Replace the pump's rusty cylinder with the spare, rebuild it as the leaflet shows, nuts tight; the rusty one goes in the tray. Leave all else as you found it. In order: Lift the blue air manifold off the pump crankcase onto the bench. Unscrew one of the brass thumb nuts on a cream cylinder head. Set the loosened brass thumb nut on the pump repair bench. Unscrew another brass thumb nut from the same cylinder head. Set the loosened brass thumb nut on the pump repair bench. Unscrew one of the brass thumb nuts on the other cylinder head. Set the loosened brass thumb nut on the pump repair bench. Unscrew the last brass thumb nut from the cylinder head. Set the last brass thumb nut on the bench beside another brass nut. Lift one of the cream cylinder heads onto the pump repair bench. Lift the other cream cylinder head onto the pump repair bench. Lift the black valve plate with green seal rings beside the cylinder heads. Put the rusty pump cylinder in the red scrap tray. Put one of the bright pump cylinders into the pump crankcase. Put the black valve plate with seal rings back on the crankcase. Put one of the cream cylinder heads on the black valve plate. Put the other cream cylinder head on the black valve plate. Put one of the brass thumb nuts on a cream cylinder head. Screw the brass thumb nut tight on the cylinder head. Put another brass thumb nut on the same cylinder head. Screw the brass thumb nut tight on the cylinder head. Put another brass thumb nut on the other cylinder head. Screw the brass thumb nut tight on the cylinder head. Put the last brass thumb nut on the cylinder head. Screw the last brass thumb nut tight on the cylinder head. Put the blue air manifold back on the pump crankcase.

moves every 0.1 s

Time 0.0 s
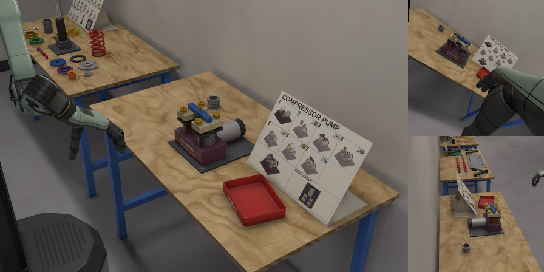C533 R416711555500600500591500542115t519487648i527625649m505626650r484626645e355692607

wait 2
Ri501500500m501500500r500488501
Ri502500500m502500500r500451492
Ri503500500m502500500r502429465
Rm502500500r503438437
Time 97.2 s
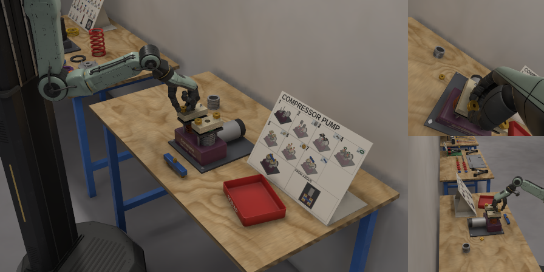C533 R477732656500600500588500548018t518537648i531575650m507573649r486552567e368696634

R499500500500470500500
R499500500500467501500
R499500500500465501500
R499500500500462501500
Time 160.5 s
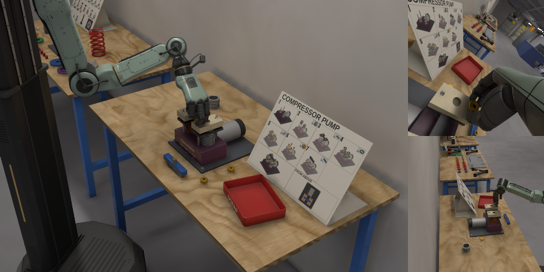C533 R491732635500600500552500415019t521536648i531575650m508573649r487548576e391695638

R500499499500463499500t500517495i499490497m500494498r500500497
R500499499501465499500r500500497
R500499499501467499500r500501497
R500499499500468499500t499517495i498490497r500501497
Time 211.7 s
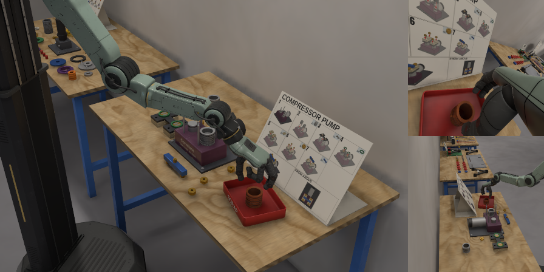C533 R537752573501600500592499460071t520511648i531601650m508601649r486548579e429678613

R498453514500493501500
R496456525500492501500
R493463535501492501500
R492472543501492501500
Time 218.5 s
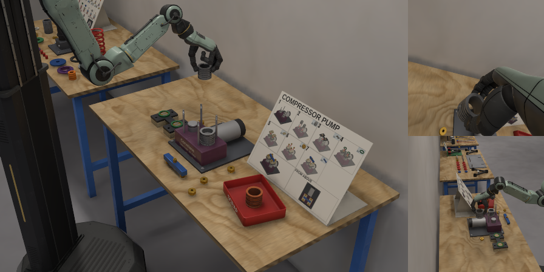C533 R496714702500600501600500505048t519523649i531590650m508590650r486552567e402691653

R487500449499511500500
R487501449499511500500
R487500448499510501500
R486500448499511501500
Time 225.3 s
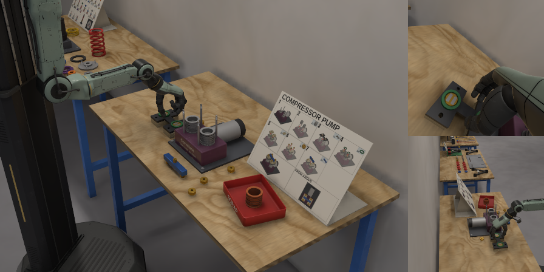C533 R462761699500600500583500556044t519524649i530588650m508588650r486548580e369696630

hold
hold
R499504500
R499508500
R499512500
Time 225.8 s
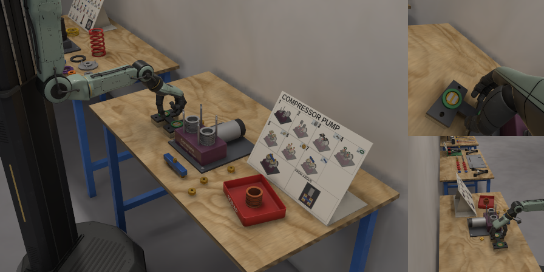C533 R461763699500600500583500556044t519524649i530588650m508588650r486548580e369696629

R500515500t500503500i500498500m500499500
R500517500t500507500i500495500m500495500
R500517500t500510500i500492500m500492500
R500511500t500511500i500490500m500489500
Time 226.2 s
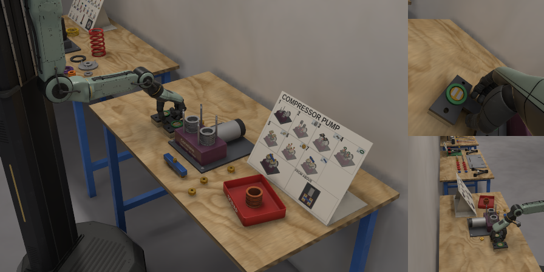C533 R461770699500600500583500556034t519530649i530583650m508583650r486548580e370696630

Rt500505500i500493500m500494500
Rt500500499i500499500m499500500
Rt501509497i499497499m500497498r500500498
R500499500t502519494i499492497m499492496r500500496
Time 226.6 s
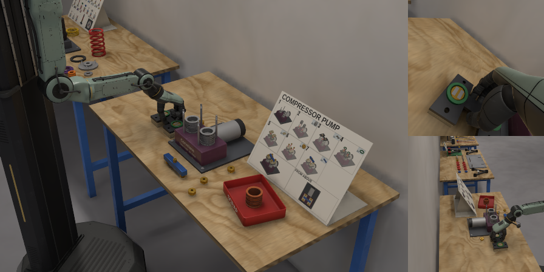C533 R461771699500600500583500556027t519534649i531580650m508580650r486548580e370696630

R500492500t502526492i499488496m500488495
R500481500r500500496
R500466500r500500497
R500453500i498488497r500500497
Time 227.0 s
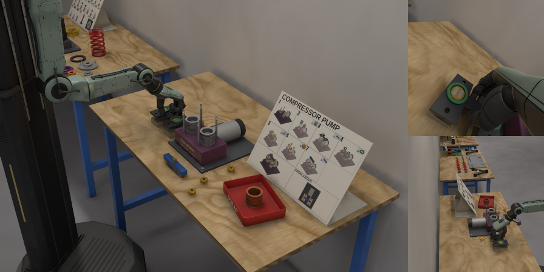C533 R461763699500600500583500556024t519536648i531579650m509579649r486549575e368696629

R501446499r500501497
R502445497r500501497
R506447492
R510449486r500501497
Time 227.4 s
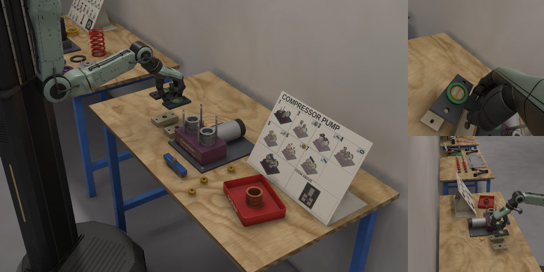C533 R462740697500600500583499556024t519536648i530579650m509579649r486549571e368696630

R516456477500501500500
R522463469
R526474461t503523492r500501498
R528484457
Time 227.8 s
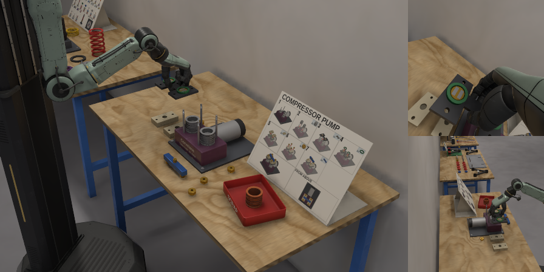C533 R471725684501600501583499555024t519536648i530579650m509579649r486550569e372696633

R530492456
R530496455
R530498455
R529500456499501500500
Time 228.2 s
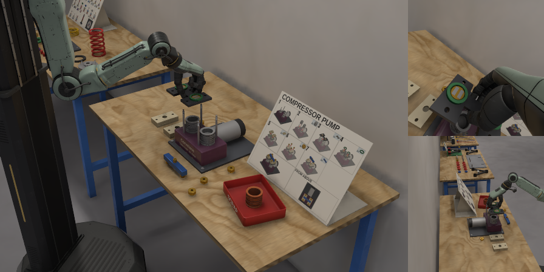C533 R484723664500600501583499555024t520536648i530579650m509579649r486551567e381696635

R526505462
R520511470
R511515483
R503515494
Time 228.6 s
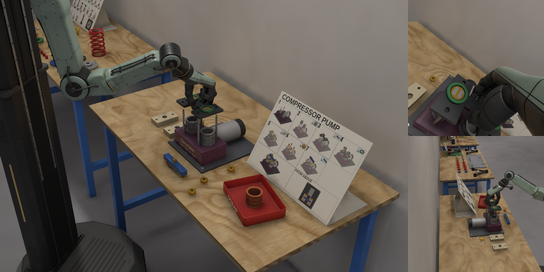C533 R493728651500600501584500555024t520536648i530579650m509579649r486551567e388695634

R500509500
R499502501
hold
R500499500
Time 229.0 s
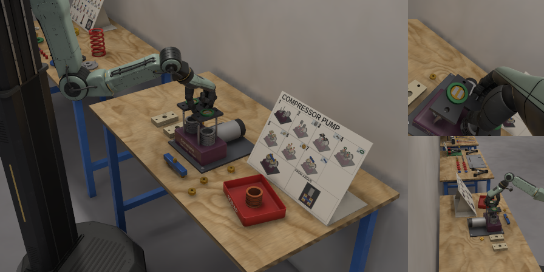C533 R493730651500600500584500555024t520536648i530579650m509579649r486551567e387695634

hold
hold
R499500500
R499502500501500500500
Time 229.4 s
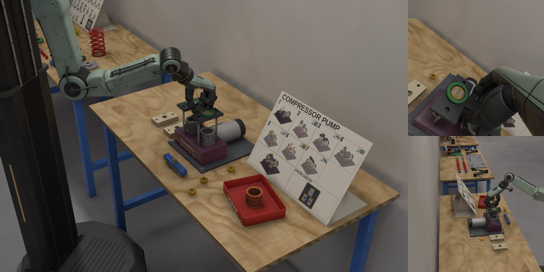C533 R493731651500600500584500554024t520536648i530579650m509579649r486551567e387695634

R500506499
R500509499501500500500
R500514500
R499518500
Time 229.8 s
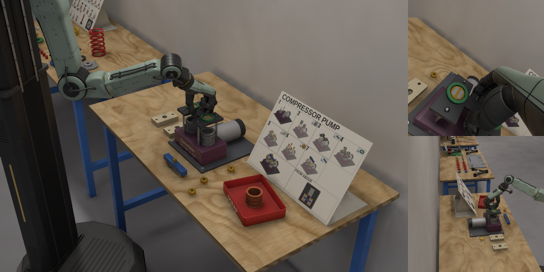C533 R493737651500600502584499555024t520536648i530579650m509579649r486551567e386696634

R499519500
R499519500
R500516500
R500511500
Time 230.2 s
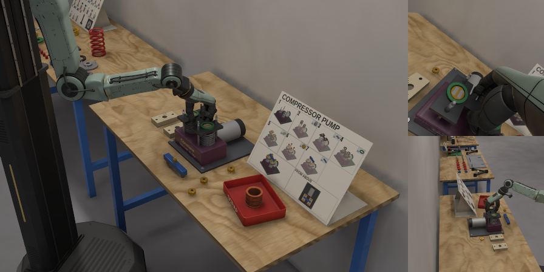C533 R493745651500600502584499554024t520536648i530579650m509579649r486551567e385696634

R500505500
R500501500
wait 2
Rt501512497i499493498m499494498
Rt500501500i500499500m500499500
Rt500499500i500501500m500501500
R499499500i500501500
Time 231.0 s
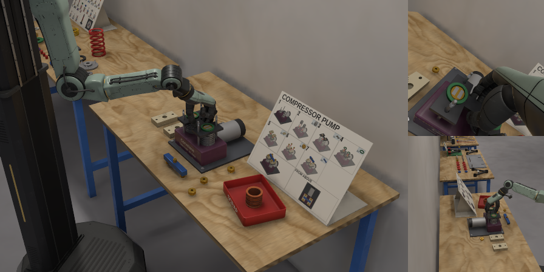C533 R493746651500600502584499554028t520534649i531581650m509581650r486551567e384696634

Rt500500499i500501500m500501500
Rt500499500i500501500m500501500
Rt500495500i500505500m500505500r500500501
Rt500491500i500508499m500509499r500498506
Rt500492500i500506500m500507500r500499506
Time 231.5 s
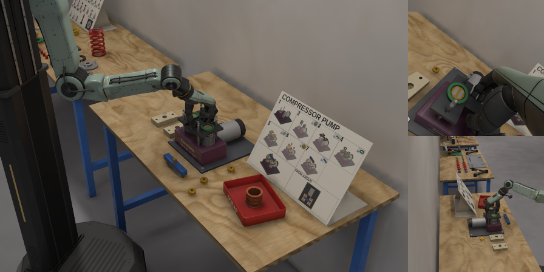C533 R492746651500600502584499554041t519528648i531587650m509588649r486550571e384696634

Ri500502500m500502500r500499506
R500498500t500498500i500501500m500500501r500499506
R500491500t500495501i500504500m500503501r500499506
R500482500t500492500i500507500m500507500
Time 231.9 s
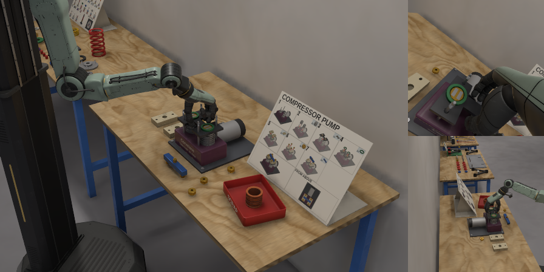C533 R492743651500600502584499555049t519523649i531590650m509590650r486549578e384696634

R501470500t500489500i500510500m500510500
R500461500t500489500i500511500m500511500
R499456501t500488500i500511500m500511500
R497457504500500501500t500488500i500511500m499511500
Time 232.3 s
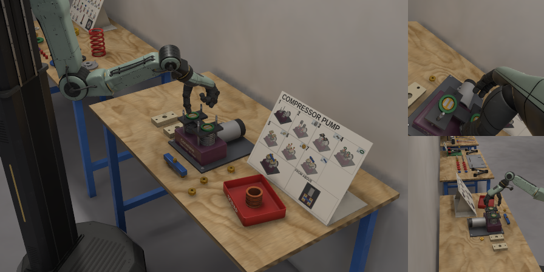C533 R492726651501600501584499554076t519509649i531604650m509604650r486549579e387695634

R490469516t500488500i500511500m499511500
R481484530t500489500i500511500m500511500
R474495539t500489500i500511500m500511500
R471498543t500489500i500510500m500511500
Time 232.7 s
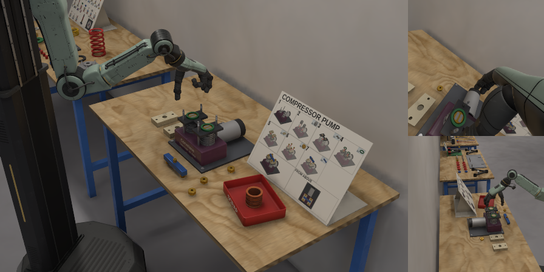C533 R483719665500600501584499554105t519494649i531618650m508618650r486549579e383696635

R471500543t501492499i500505500m500509500
R471500542i500504499
R472500542
R472501543500499500500t500499500
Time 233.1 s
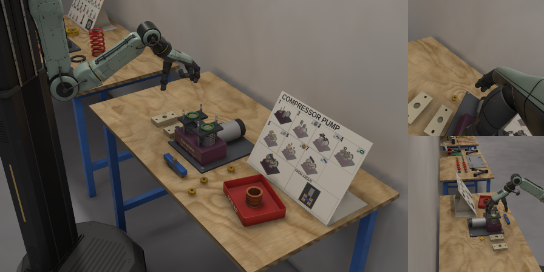C533 R471719684500600501584500554115t520488648i531624649m508625650r486549579e375696634

R471506543
R472510542
R474519538
R478528534
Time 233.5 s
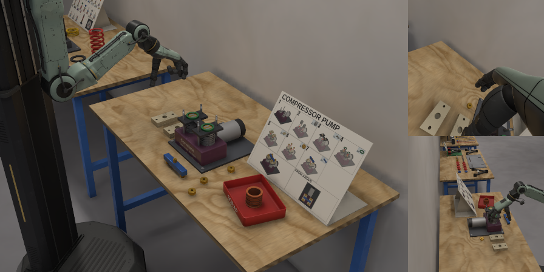C533 R459726702500600500584500555115t520488648i531624649m508625650r486549579e372696632

R483538527
R487545519
R492550511
R497551504
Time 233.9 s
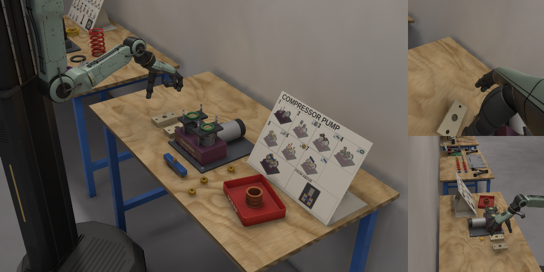C533 R454745710500600500584500555115t520488648i531624649m508625650r486549579e371696629

R499552501
R500549500500500500500
R501537499
R501524499
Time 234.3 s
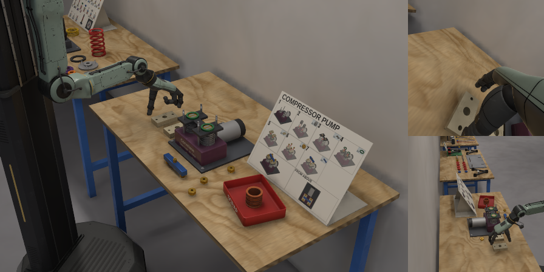C533 R454764710500600499583501555115t520488648i531624649m508625650r486549579e371696630

R500512498
R500505499
hold
hold
hold
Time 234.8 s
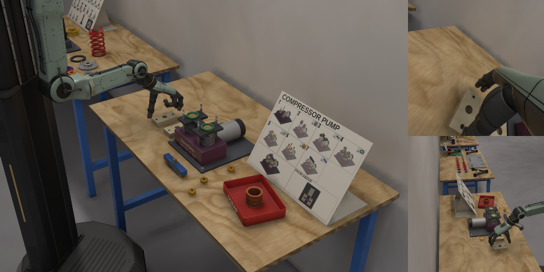C533 R454766710500600500584500555115t520488648i531624649m508625650r486549579e371696630

R501503499
R501507499
R500511500
R500513500t500501501i500496501m500499500
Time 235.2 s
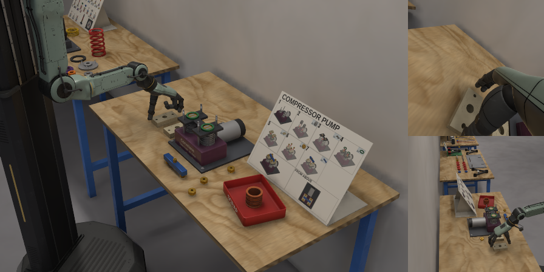C533 R454769710500600500584500555115t520488648i531624649m508625650r486549579e371696630

R500514500t500505501i500492501m500496500
R500514500t500508501i500489501m500492500
R500509500t500507501i500490500m500490500
Rt500505500i500502500m500490500
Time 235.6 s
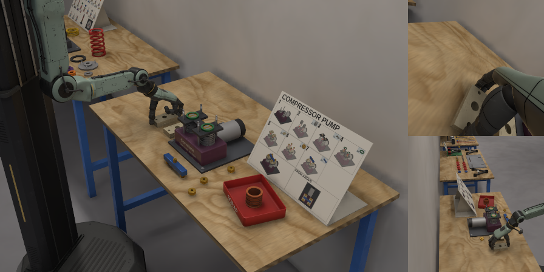C533 R455774710500600500584500555103t520494649i531615650m508617650r486549579e372696631

Rt500499500m500496500
Rt500505501i500496501m500499500
R500499500t500516502i499489501m500494500r500500497
R500493500t500527502i499484501m500489500
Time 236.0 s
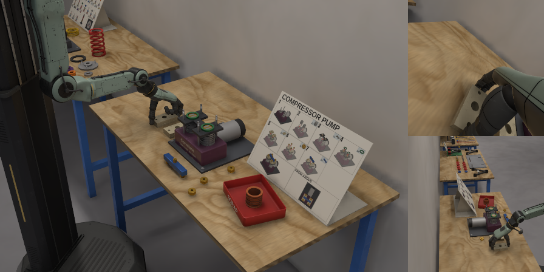C533 R455774710500600500584500555101t520495649i531615651m508615650r486549579e372696631

R500484500t500528502i499486501m500487500r500500496
R500470500i499486501r500500497
R500459500r500500497
R500453499m500487499r500500497
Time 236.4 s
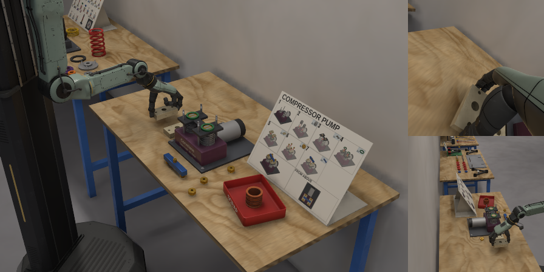C533 R455762709500600500584500555099t519497649i531614650m508615650r486549574e371696629

R501450498t501526501r500501497
R505449495
R508450490i499486501r500501497
R513455481
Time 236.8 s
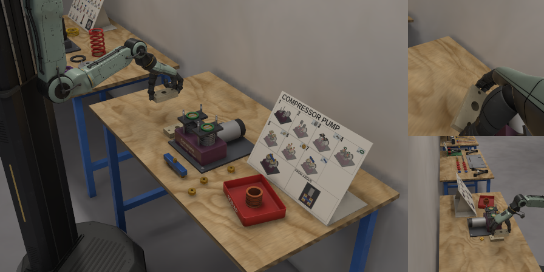C533 R456741707500600500584500555098t519497649i531614650m508615650r486550571e370696629

R518461474r500501497
R523471467
R526480461
R528488458
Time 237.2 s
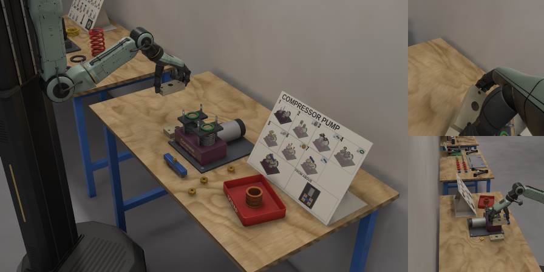C533 R465728693500600500583500555098t519497649i531614650m508614650r486551568e371696632

R529494458
R529497458
R528499458
R527500459
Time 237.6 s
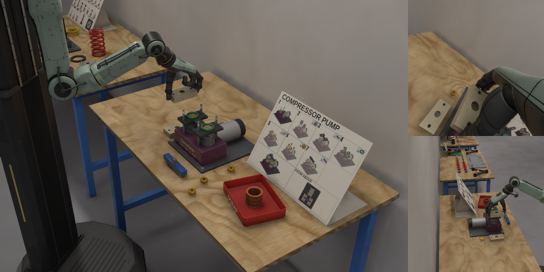C533 R477727674500600501583500555098t519497649i531614650m508614650r486551568e376696634

R524499463
R517501474
R509502486
R504501494
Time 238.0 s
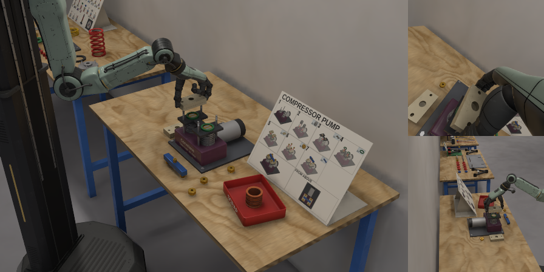C533 R485727662499600500583500555098t519497649i531614650m508614650r486551568e381696635

R501500499
hold
Rt502526502m499487500r500501499
hold
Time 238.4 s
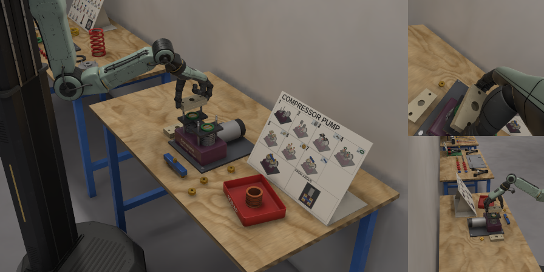C533 R485728662500600500584500555098t520497649i531614650m508614650r486551568e381696635

hold
R501501500500501500500
R502503500500502500500
R501507500
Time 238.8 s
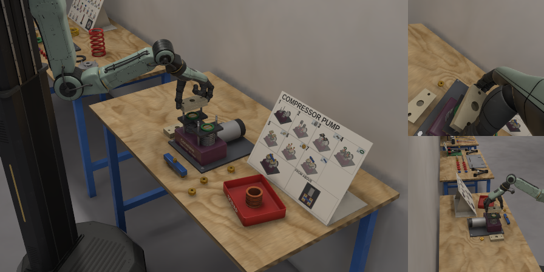C533 R486729662500600500584500554099t520497649i530614650m508614650r486552567e381696635

R500511500
R500515500
R500517500
R500515500
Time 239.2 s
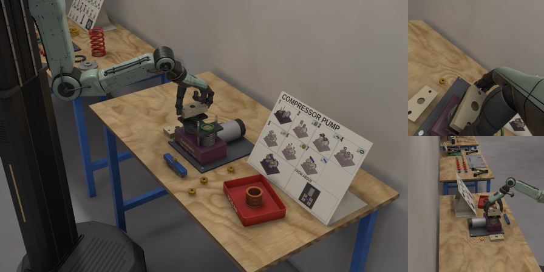C533 R486736662499600500584501554099t520497649i530614650m508614650r486552567e380696635

R499512500
R499507500t500526501i500486501
hold
hold
Rt500513502i500493501m500494500
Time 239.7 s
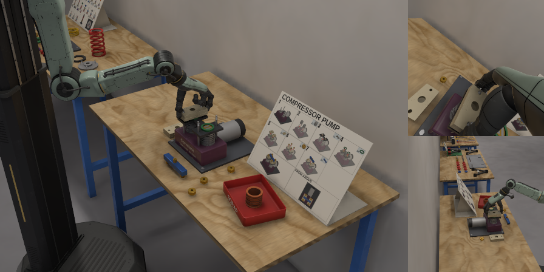C533 R486738662500600500584500554099t520497649i531614650m508614650r486552567e379696635

R500499500t501500500i499500500m500499500
Rt500499500i500501500m500501500
hold
Rt500500501i500501500m500501500
Ri500501500m500501500
Rt500496500i500505500m500506500r500500501
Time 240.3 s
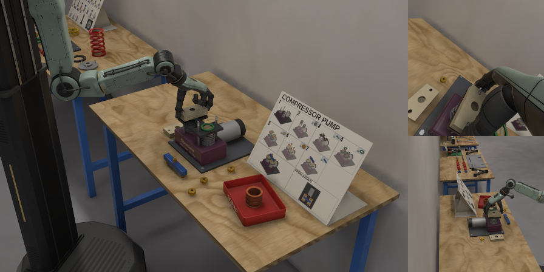C533 R486738662500600500584500553104t520493649i531616650m508616650r486552567e379696635

Rt500494498i500504501m500509500r500498505
Rt499493498m500507500r500497508
Rt499497499i500504500r500497508
R500499500t499500500i500503499r500499506
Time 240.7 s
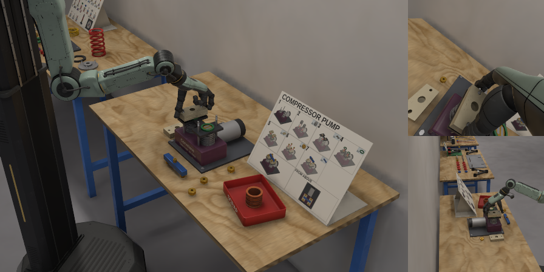C533 R486738662500600500584500553115t520487647i531621651m508624650r486549575e379696635

R500493500r500500505
R500484500r500500503
R500473500
R499465502
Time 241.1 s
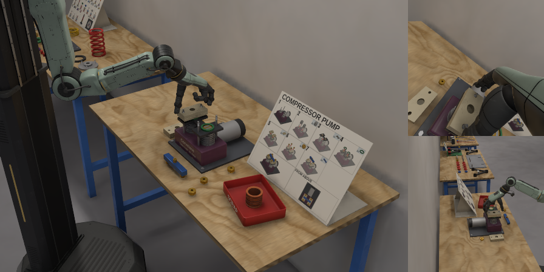C533 R486731662500600500585500553115t519488648i531624649m508624650r486549579e380696635

R493469510
R487479520
R480494530
R475506537
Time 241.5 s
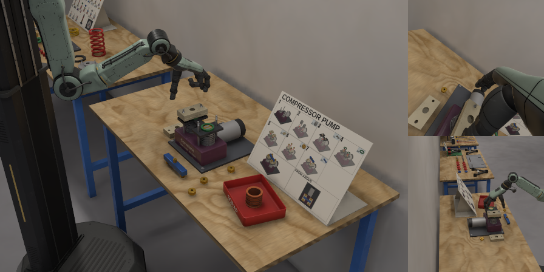C533 R481722670500600500585500553115t519488648i531624649m508624650r486548579e379696635

R474518537
R477528533501499500500
R483538525
R488544518501499500500
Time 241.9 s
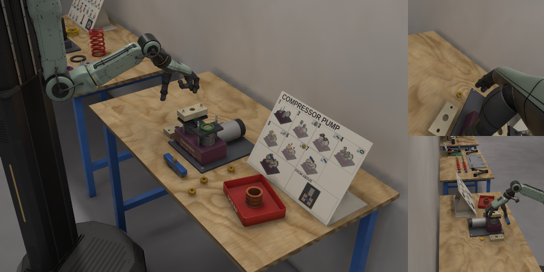C533 R471734685500600499584500554115t519488648i531624649m508624650r486548579e371696632

R493548510
R496551505
R498550502
R500545500
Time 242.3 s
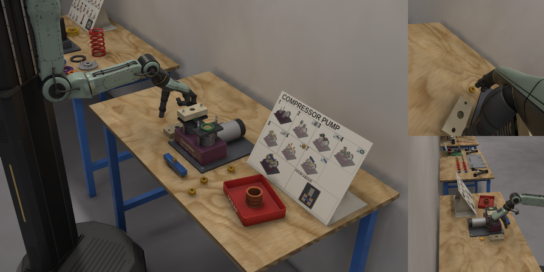C533 R469755688499600499584501555115t519488648i531624649m508624650r486548579e369696631

R501534499
R501521499
R501510499
R500504499
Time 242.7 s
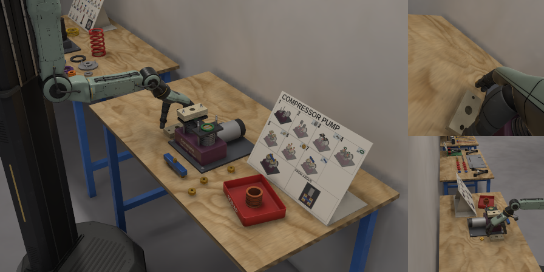C533 R469766688500600500584500555115t519488648i531624649m508624650r486548579e369696631

hold
hold
R500500500500499500500
hold
